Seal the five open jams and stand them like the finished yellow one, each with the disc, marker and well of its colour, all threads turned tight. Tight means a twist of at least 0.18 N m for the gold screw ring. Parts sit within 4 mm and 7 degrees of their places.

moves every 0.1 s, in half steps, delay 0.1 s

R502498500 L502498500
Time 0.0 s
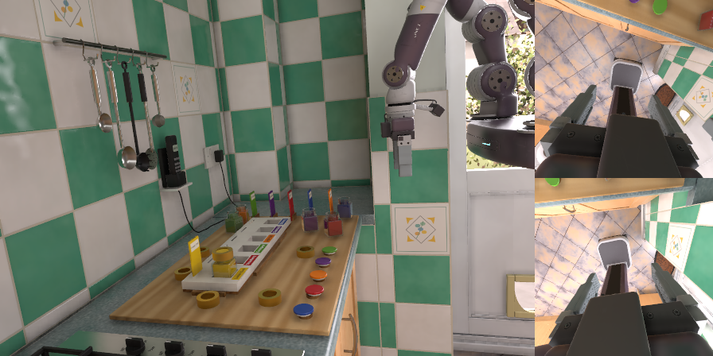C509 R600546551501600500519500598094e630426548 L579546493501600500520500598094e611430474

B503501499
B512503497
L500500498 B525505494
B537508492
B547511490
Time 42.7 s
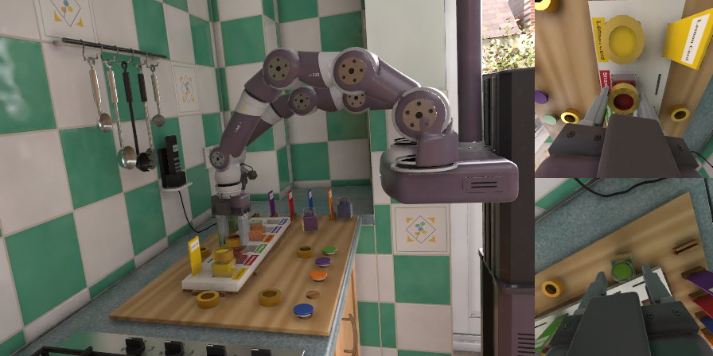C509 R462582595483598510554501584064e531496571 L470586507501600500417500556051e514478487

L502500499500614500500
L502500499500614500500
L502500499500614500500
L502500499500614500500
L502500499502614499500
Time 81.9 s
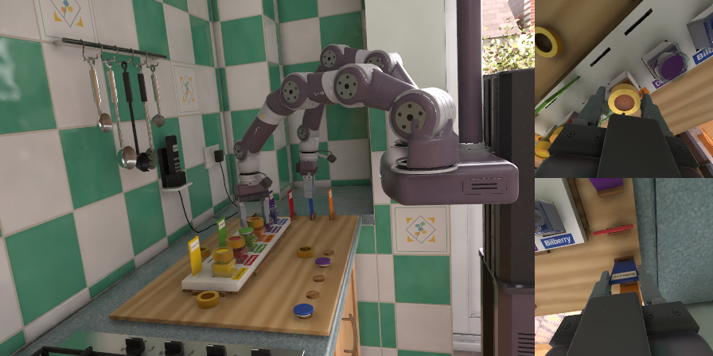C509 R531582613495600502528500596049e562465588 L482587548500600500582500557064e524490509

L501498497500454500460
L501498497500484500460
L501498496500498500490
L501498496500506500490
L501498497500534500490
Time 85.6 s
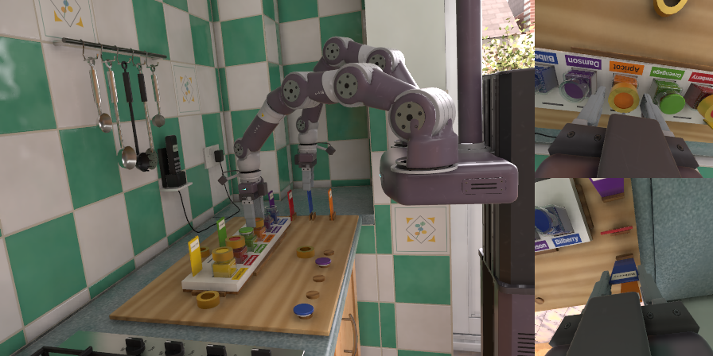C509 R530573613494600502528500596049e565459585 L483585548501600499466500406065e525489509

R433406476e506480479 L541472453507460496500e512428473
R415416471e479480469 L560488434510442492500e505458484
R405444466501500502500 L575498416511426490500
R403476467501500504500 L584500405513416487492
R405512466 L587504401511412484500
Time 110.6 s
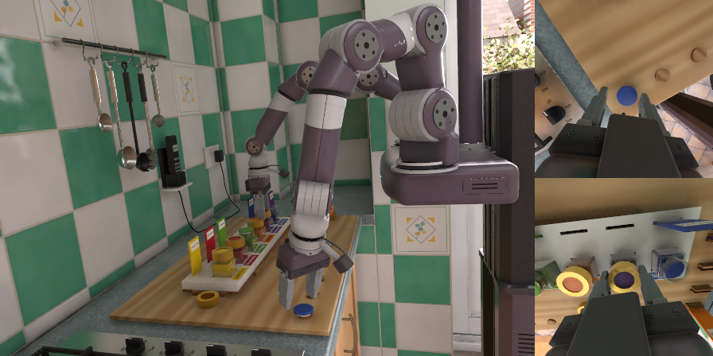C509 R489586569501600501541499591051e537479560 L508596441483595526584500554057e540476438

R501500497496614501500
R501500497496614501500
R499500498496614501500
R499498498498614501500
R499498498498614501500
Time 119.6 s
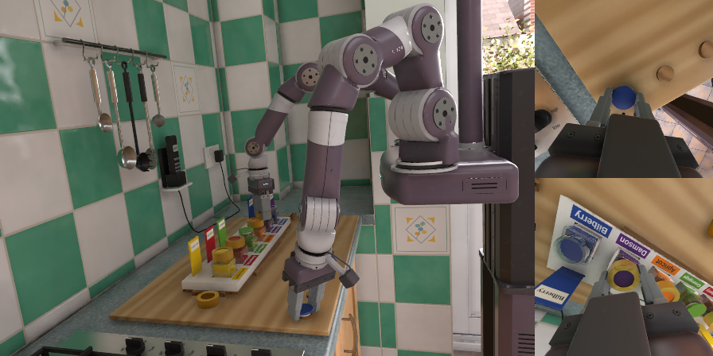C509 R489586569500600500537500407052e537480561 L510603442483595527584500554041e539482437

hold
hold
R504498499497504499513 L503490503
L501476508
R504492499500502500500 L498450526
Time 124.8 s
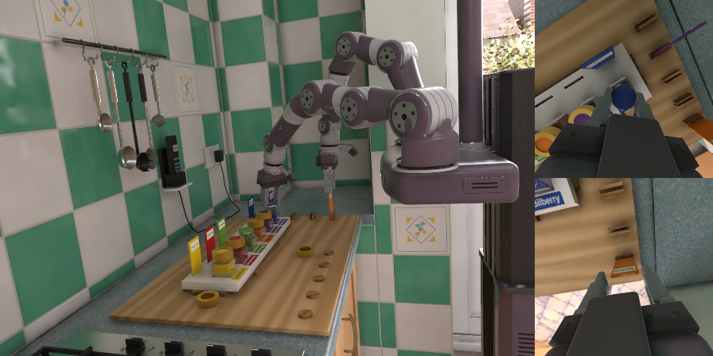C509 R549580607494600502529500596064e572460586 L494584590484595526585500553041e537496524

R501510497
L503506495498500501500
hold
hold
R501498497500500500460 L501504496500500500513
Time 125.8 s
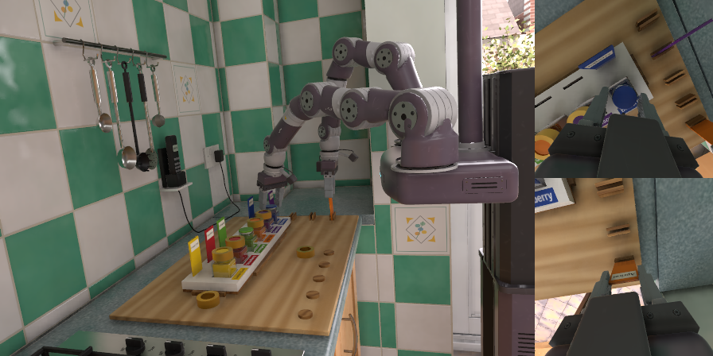C509 R549582607495600501529500596049e571461586 L494585590484595526585500553054e537496524

hold
hold
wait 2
R501490497 L503486497
R501478497 L503474495500498500500
R498452494 L498468482501494497500
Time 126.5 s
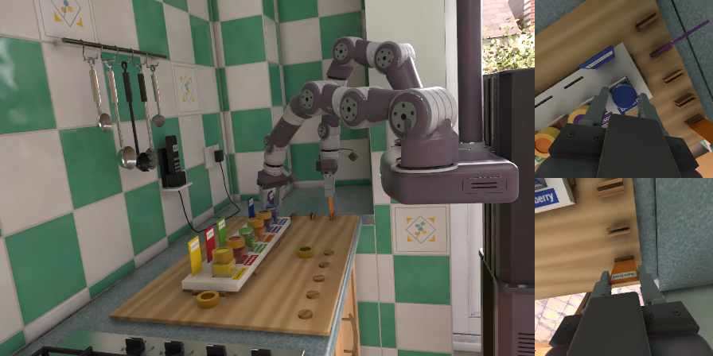C509 R549580607495600501529500596049e572460585 L494582590483595525585500553054e537494524

R490426489501500502500 L491472465500486494500
R470410478 L480484435501472489500
R450408464 L473494406502458487500
R427420451 L464498385501446483500
R408436440 L461500376500440481500
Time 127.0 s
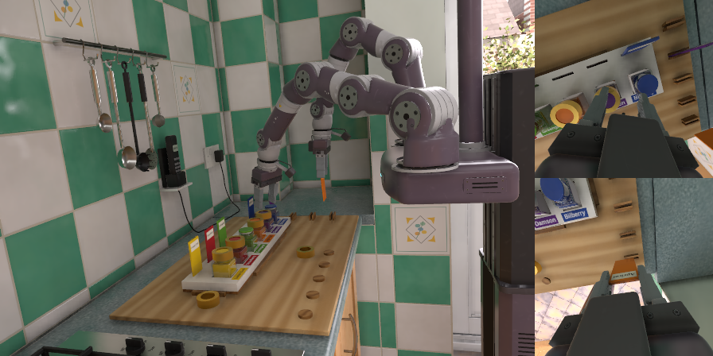C509 R541561602494600503529499596049e576449575 L489579574485596523569493572054e534484518

R398462433499500503500 L459500370498438482500
R395484432 L458500368499438484500
R394496430499500504500 L460500368499438484500
R394498430 L460500368497438484512
R394500430 L460498368497436486500
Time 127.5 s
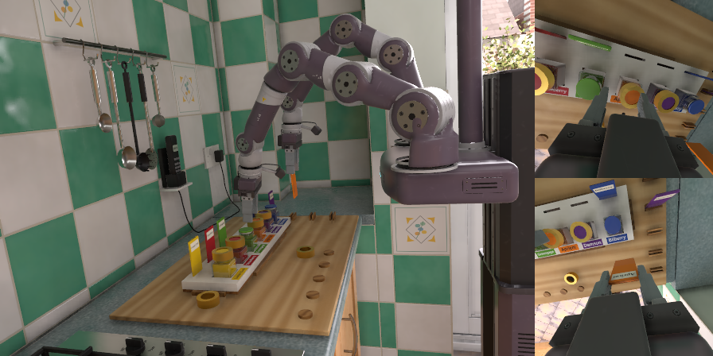C509 R514554585493600503529499596049e566448565 L478579540490598516516485598054e524473503

R394500430499500504500 L460498368496436487500
R394500430 L460498368496436487500
R394502430 L460500368496436489500
R394510430499500504500 L460500368494436489500
R398524433 L460500368492436490500
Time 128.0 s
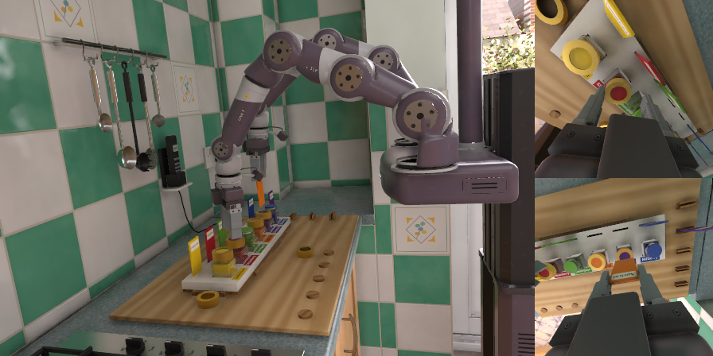C509 R486554567492600504529499596049e550458557 L468579505494599510457489590066e515469485

R411544441 L459506370493436492500
R427560451 L460514372494438494500
R449562466 L465534381492442494500
R470556478499498504500 L470554396492448494500
R488538489 L478564427495464497500
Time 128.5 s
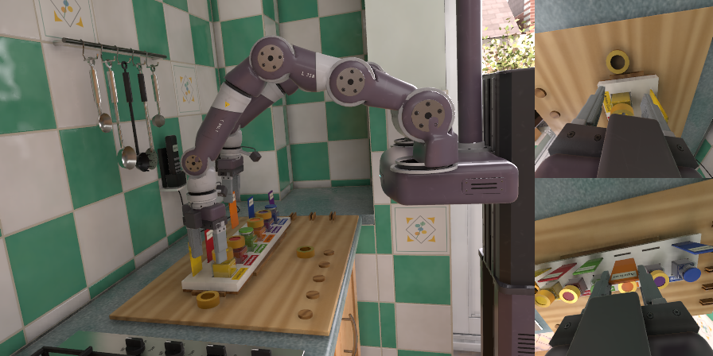C509 R465569554491600504529499596049e533481550 L457586469500600502413499549066e505478465

R499522498 L487562454496478499500
L495542478496488501500
L500522494
L502508499
hold
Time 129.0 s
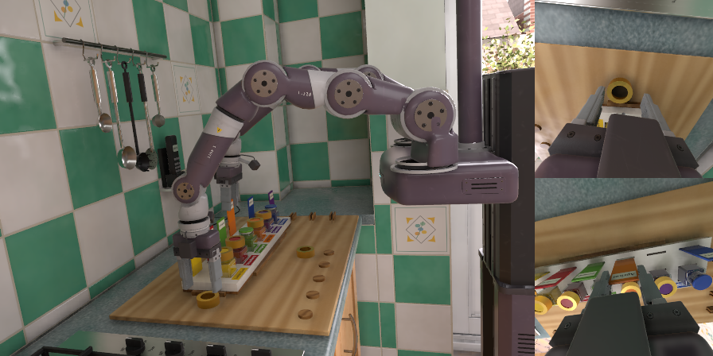C509 R465572553490599503529500596049e533483550 L455596463500600500408500539066e502486461

hold
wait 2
L503498503
R505498503 L504498505
hold
R503498503
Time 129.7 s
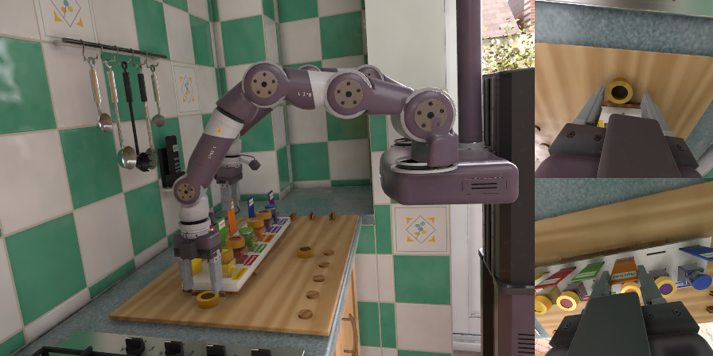C509 R465572553490599503529500596049e533483550 L455596463500600500408500539066e502487462

hold
hold
R504508501
R505518503
R505520503
R505514503
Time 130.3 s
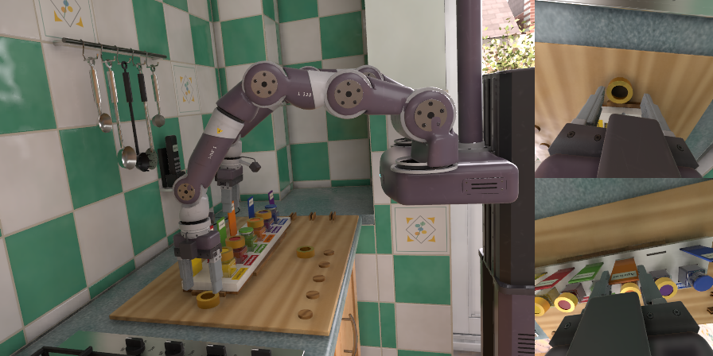C509 R465574554490599503529500596049e532484550 L455596463500600500408500539066e502487462

R504516501
R504520501
R504520501
R504514501
R504506501
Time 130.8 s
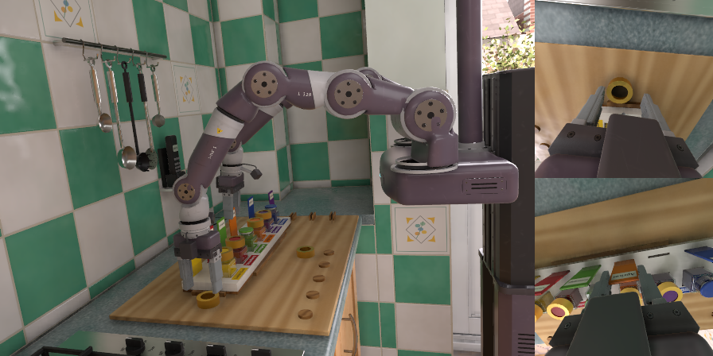C509 R465580554490599503529500596049e531487551 L455596463500600500408500539066e502487462

hold
hold
R504500501500502500513
hold
hold
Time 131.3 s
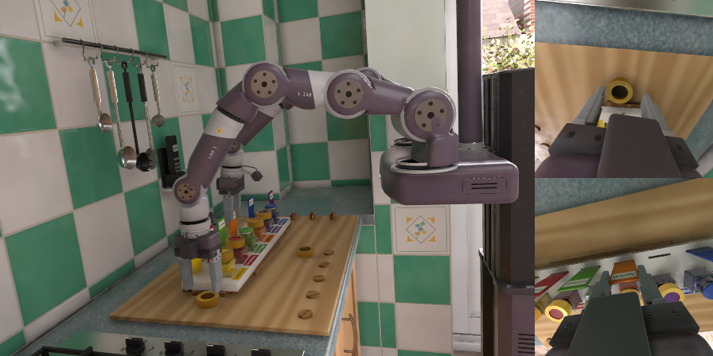C509 R466580554490599503529500596062e531487550 L455596463500600500408500539066e502487462

hold
R503492501
R503480501
R506470498500498500500
R515464493500496500500
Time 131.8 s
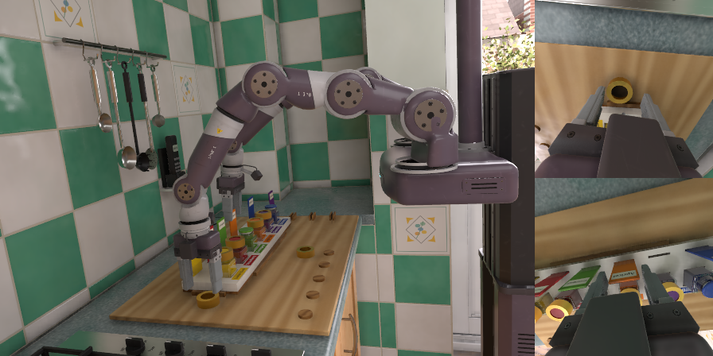C509 R466578554489599503529500596062e532485550 L455596463500600500408500539066e502487462

R532470483501492497500
R553482470501484496500
R576496456500478494500
R596502445500472494500
R608514439500468494504
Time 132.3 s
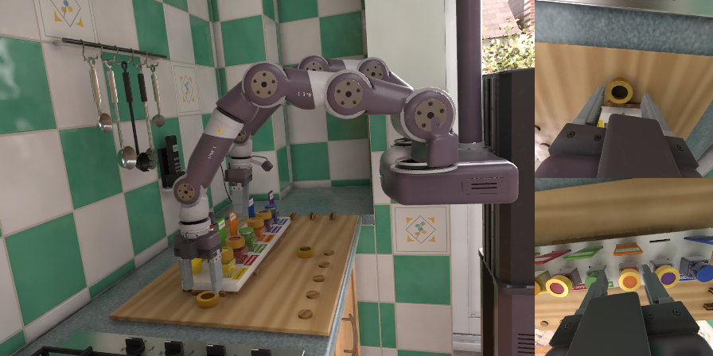C509 R476573547492600503518499598062e537475547 L455596463500600500408500539066e502487462

R615530434499466492500
R613550435499466492500
R611570436499468492500
R599576442497470492500
R582568454498476494500
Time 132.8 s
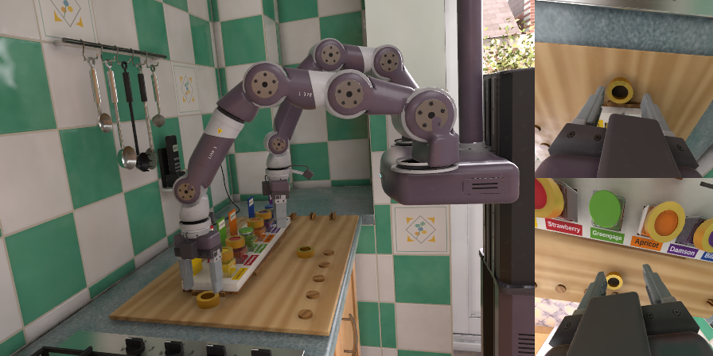C509 R508586529497600501485498599066e545470535 L455596463500600500408500539066e502487462

R558550470499484496500
R535530484497492497500
R516514492497496499500
hold
hold
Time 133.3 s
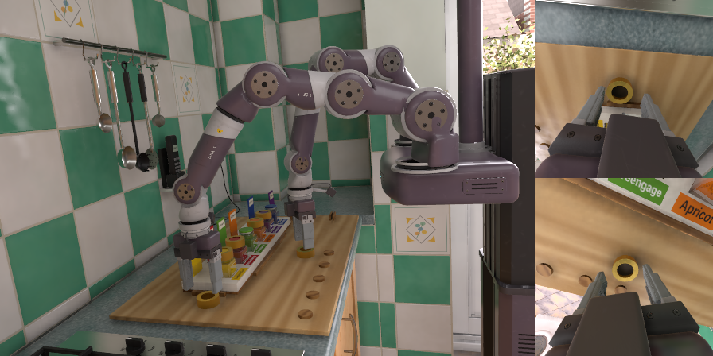C509 R518596523500600500475500597066e545475531 L455596463500600500408500539066e502487462

hold
R504510505
R506524506
R506534506
R506536504
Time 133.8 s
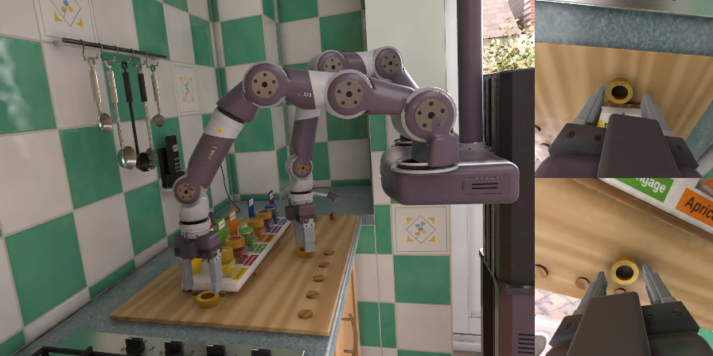C509 R519601524500600500475500597066e543478531 L455596463500600500408500539066e502487462

R503524501
R503510501500500500460
R503500501500500500460
R503498501500500500460
R503498501500500500490
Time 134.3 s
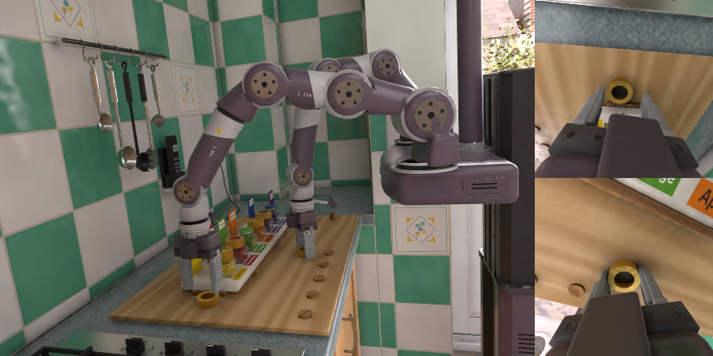C509 R519604524500600500475500597051e542481531 L455596463500600500408500539066e502487462

R503498501500498500490
R501492504500496500490
R499482511500490500500
R492460532500472500500
R484436554501450502500
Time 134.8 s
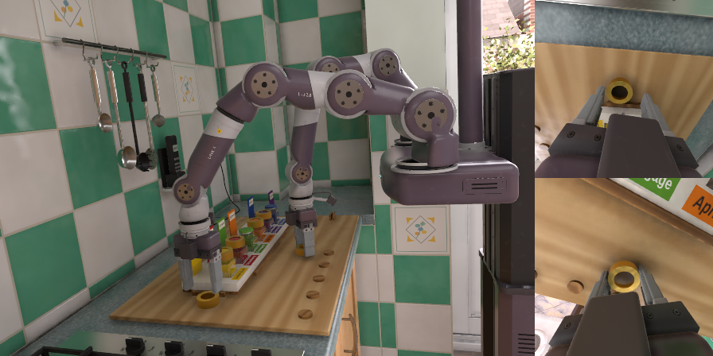C509 R518600527500600500464500593051e543478533 L455597463500600500408500539066e502487462

R478420575500430500500 L503496503
R474416587502418499500
R472422594502412499500
R472434594503410501500
R471458592503412501500
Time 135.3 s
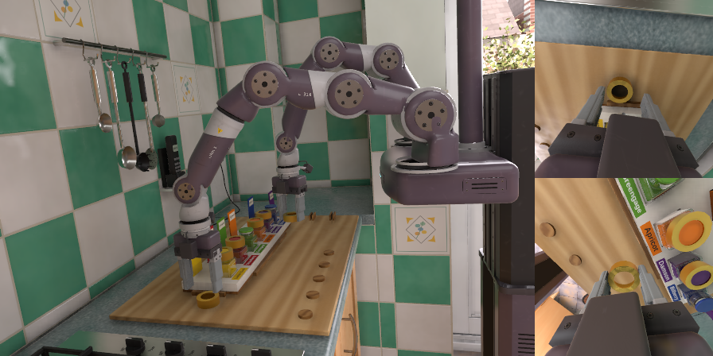C509 R510580549500600499410500545051e548464549 L455596463500600500408500539066e502487462

R471478592503412501500
R472492594502412499500
R472498594503410501500
R472500594503412501500
R473500591503414501500
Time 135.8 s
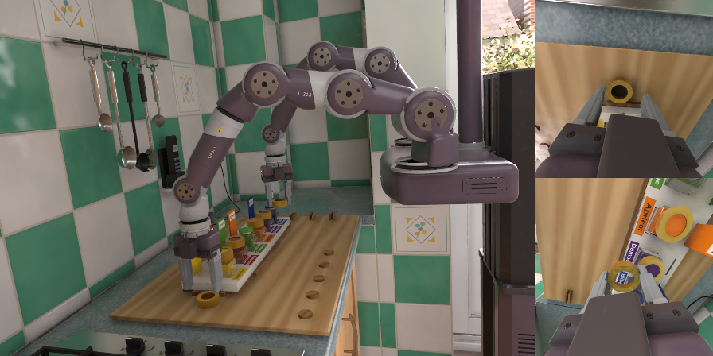C509 R502577573500600499406500465051e546468563 L455596463500600500408500539066e502487462

R474500587503418501500
R478502575503426501500
R487508551503450501500
R494510527503474501500
R499506511501490502500
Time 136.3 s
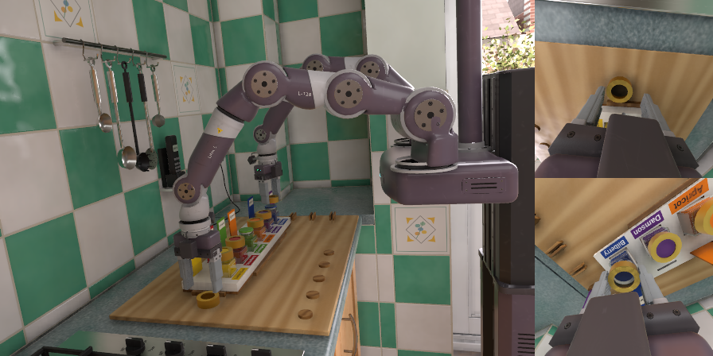C509 R496579589500600500439500421051e544474572 L455596463500600500408500539066e502486462

R501500502501496502500
hold
hold
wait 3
R500498500
hold
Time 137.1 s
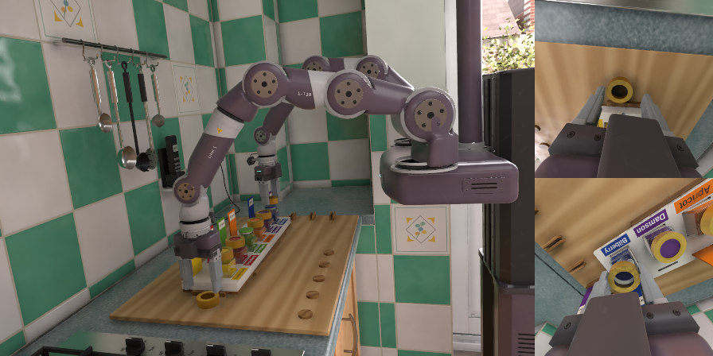C509 R496579590500600500440500420051e544474572 L455596463500600500408500539066e502486462

hold
hold
R502508499499500498500 L510512499
R502516499 L516526499
R502518499 L513536500
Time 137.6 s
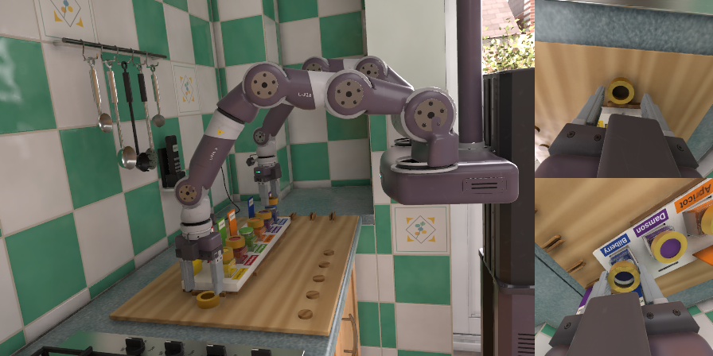C509 R496581590501600500440500420051e543476572 L457599463500600500408500539066e502488462

R500514500500500500500 L504536501500502500500
R502514499 L504526501
R502512499 L502510499500500500460
R504508501 L504500499500500500460
R504504501500506500500 L502498499500500500460
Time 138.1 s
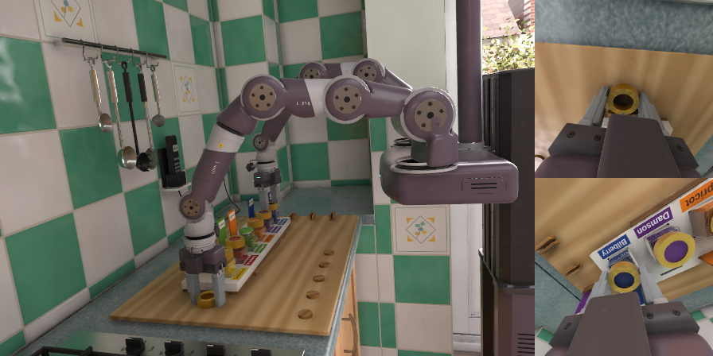C509 R495585590501600500440500420051e542479573 L457605463500600500408500540051e501493462

R504504501500534500500 L503498501500500500490
R504504501499568498500 L503498501500500500490
R504504499497594499500 L501498502500500500490
R502504499498608501500 L501496502
R502504499500614500500 L503488501
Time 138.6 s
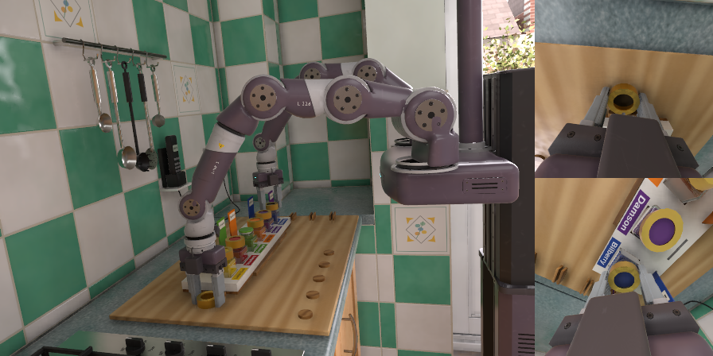C509 R495585590501600499407500463051e542479573 L457605463501600500408501540051e500493462

R502504499500614500500 L502474499
R502504499498614501500 L502448499
R502504499498616501500 L504422505500498500500
R502504499498616501500 L509406520500490500500
R502504499498614501500 L515404539500480500500
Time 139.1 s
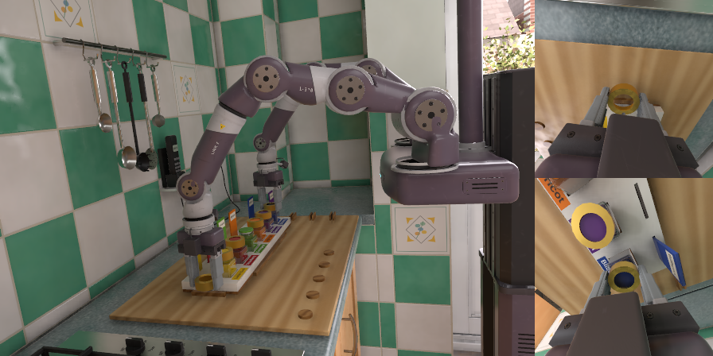C509 R496585589501600500422501563051e542479573 L457592464500600500408500539051e503484462

R500504500498614501500 L522418566500468500500
R500504500498616501500 L529438594501456497500
R500504500498616501500 L535466613501446497500
R500504500500616500500 L538486622502440499500
R500504500500614500500 L540496626502440499500
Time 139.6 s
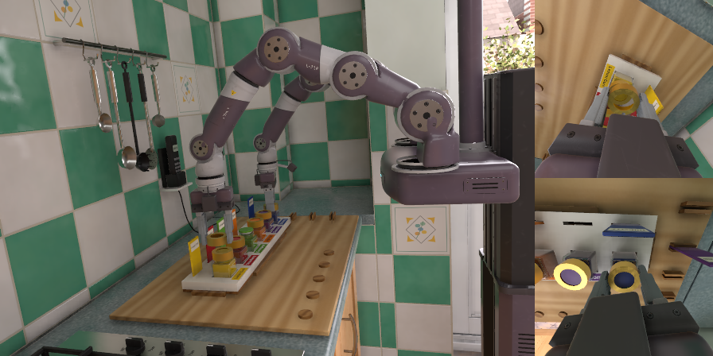C509 R496585589500600500518500598051e541479573 L464576486500600499400500501051e511470473

R500504500499614503500 L540500626502440499500
R500504500501616502500 L539500624502440499500
R500504500500616500500 L537500618503442501500
R500504500499616503500 L533508601503452501500
R500504500501616502500 L525514576502462499500
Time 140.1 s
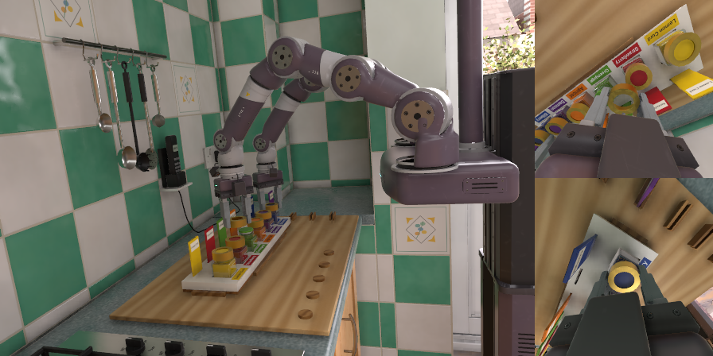C509 R495586590500600500598500522051e541479573 L474577521499600499416499446051e519473495

R500504500500614500500 L515516546502476499500
R500504500500614500500 L508518523502488499500
R503504501501616502500
R503504501501616502500 L501504502
R503504501500616500500
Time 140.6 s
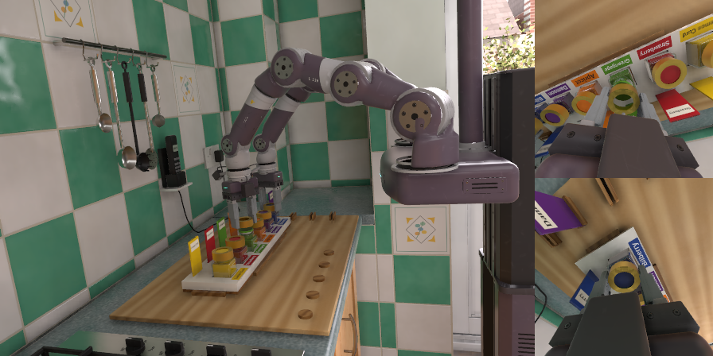C509 R495586590501600500566499425051e541479573 L476580528500600500422500437051e519476499

R503504501500614500500 L502498499
R503504501500602500500
R503504501500584500500
R503504501500550500500
R503504501500520500500
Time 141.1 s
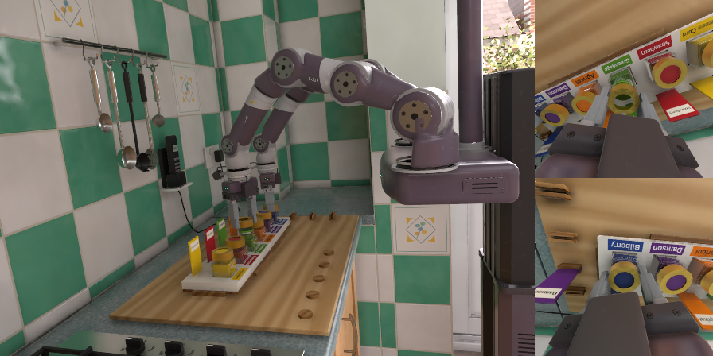C509 R495586590501600499492500400051e541480573 L476580528500600500422500437051e519476499

hold
hold
hold
hold
hold
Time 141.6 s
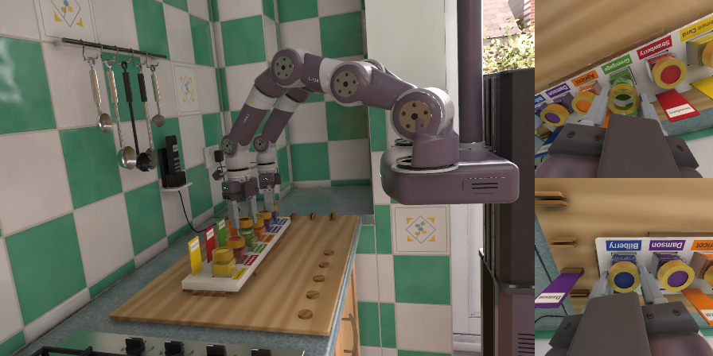C509 R495586590501600499489499401051e541480573 L476580528500600500422500437051e519476499

hold
hold
hold
R503504501502500499513 L504504499498500501500
R503504501502494499500 L508508497
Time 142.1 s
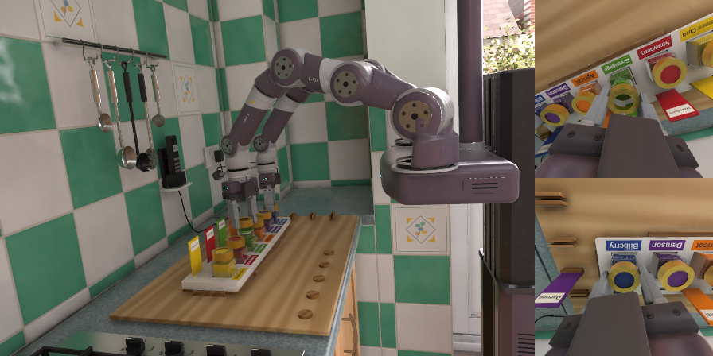C509 R495586590501600500489500401064e541480573 L476581528500600500422500437051e519477499

R502500499501468502500 L508510497
R501496497501438502500 L505508496
R503496497500414500500 L503510497
R503496497500400500500 L501512497
R501498497500394500500 L501514497
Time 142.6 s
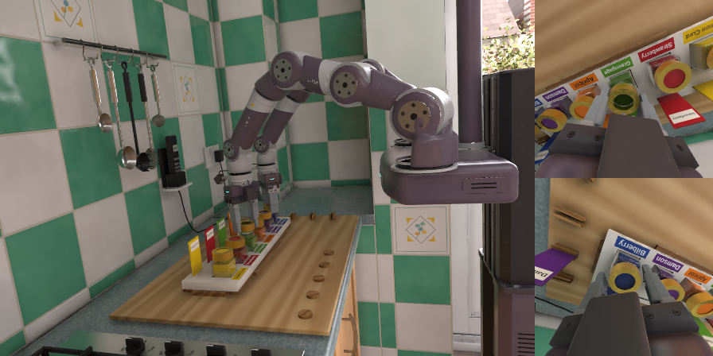C509 R495586590501600500548500412064e541480573 L477584528500600499422500437051e519478500

R501498497500394500500 L501512497
R501498497500396500500 L501508497
R501498497500394500500 L501506497500506500500
R503498497500394500500 L502504499500534500500
R501498497500394500500 L501504497500568500500
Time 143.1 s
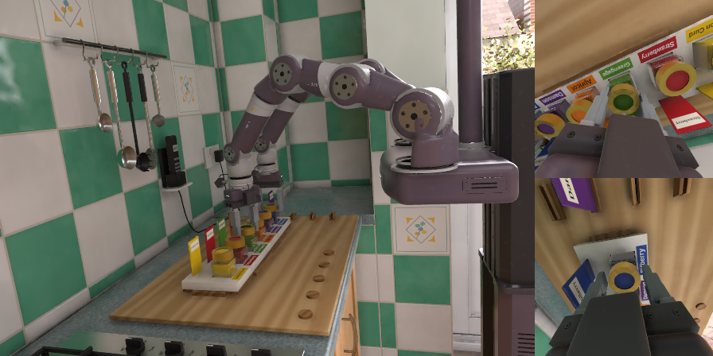C509 R495586590500600500600500493064e541480573 L476586527500600499416500445051e518480500

R500498500500394500500 L501504497500594500500
R502498499500394500500 L501504497498608501500
R502498499500394500500 L501504497498614501500
R501498497500396500500 L501504497498614501500
R501498497500408500500 L501504497500614500500
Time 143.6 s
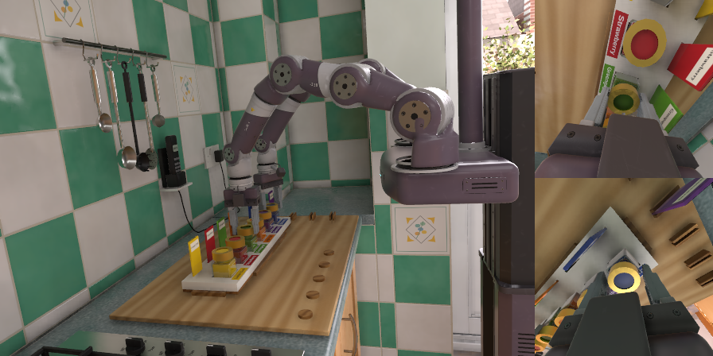C509 R495586590500600500568500573064e541480573 L476586527500600499404500528051e518480500

R501498497500422500460 L501504497500616500500
R502498499500454500460 L501504497500616500500
R502498499500490500460 L501504497500614500500
R501498497500532500490 L501504497500614500500
R501498497500566500490 L499504498500616500500
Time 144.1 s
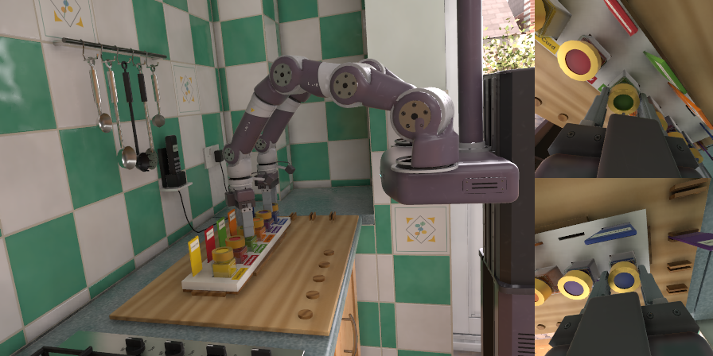C509 R495586590500600499538501593051e541480573 L476586527500600500488500599051e518480500

R501500497500592500490 L499504498500616500500
R499500498500606500500 L499504498500616500500
R500500500500610500500 L499504498498616501500
R500500500500612500500 L500504500498616501500
R500500500500612500500 L500504500500614500500
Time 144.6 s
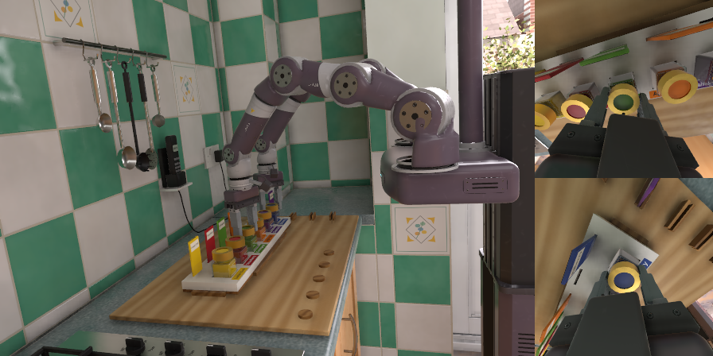C509 R495586590500600500597500522051e541480573 L476587528501600500582500558051e518481500

R500500500500612500500 L500504500500614500500
R502500499500612500500 L502504499501614502500
R502500499500612500500 L502504499501616502500
R502500499500612500500 L502504499498616501500
R502500499500610500500 L502504499498616501500
